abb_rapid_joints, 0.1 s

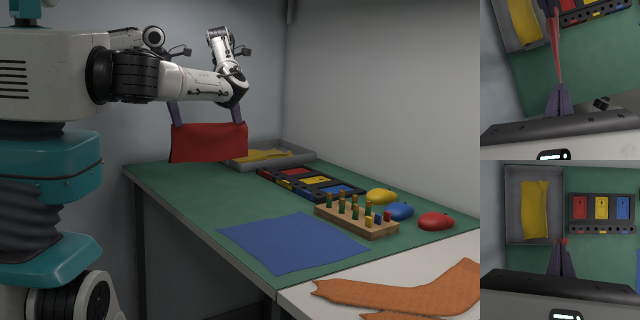R joints 77 26 -48 59 44 -110 72, 633 -333 175, 14 -21 -97, -83 -55 0, 2. L joints 93 -14 -80 51 84 -84 9, 525 -170 177, 14 -21 -97, -83 -56 0, 3. Torso joints 340. Base. Camera -859 -621 474, 95 17 -27, 19 -98 2
T_ROB_R: MoveAbsJ [77.3,26.4,-47.9,58.9,43.9,-109.7,72.3], vmax, fine, tool0;
T_ROB_R: g_MoveTo 1.9;
T_ROB_L: MoveAbsJ [92.8,-14.3,-80.2,50.7,84.1,-84.0,8.7], vmax, fine, tool0;
T_ROB_L: g_MoveTo 2.6;
Set_torso [339.9];
Set_base [0.0,0.0,0.0];

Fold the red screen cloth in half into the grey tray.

T_ROB_R: MoveAbsJ [77.3,26.5,-47.8,59.1,43.8,-109.9,72.8], vmax, fine, tool0;
T_ROB_R: g_MoveTo 0.0;
T_ROB_L: MoveAbsJ [92.9,-14.3,-80.2,50.8,84.1,-84.0,8.8], vmax, fine, tool0;
T_ROB_L: g_MoveTo 5.4;
Set_base [12.2,-0.6,-6.2];
